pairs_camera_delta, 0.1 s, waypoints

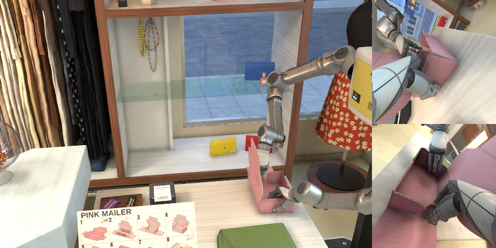R 373 277 1833, -11 89 44, -25 41 -88, 0, tips 18 41 122, 20 54 122, 7 49 67, -11 47 60. L 396 381 1644, -51 76 42, 3 50 -87, 9, tips 18 -46 131, 25 -70 134, 6 -70 134, -12 -70 131. Base. Camera 1118, -3 -89 -45

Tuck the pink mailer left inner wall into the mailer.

R: position x=+0 y=+2 z=-1 rotation rx=+0.0 ry=+0.1 rz=-0.7 thumb thumb_x=+3 thumb_y=+27 thumb_z=-15 index index_x=+5 index_y=-24 index_z=-19 middle middle_x=+0 middle_y=+0 middle_z=+1 ring ring_x=+0 ring_y=-1 ring_z=+0 | L: position x=-1 y=+0 z=+1 rotation rx=+1.2 ry=-0.1 rz=+1.8 grip=-9 thumb thumb_x=+1 thumb_y=-29 thumb_z=-15 index index_x=-3 index_y=+17 index_z=-6 middle middle_x=+0 middle_y=+9 middle_z=-4 ring ring_x=+0 ring_y=+4 ring_z=-1 | base forward=+0 left=+0 turn_left=+0.0
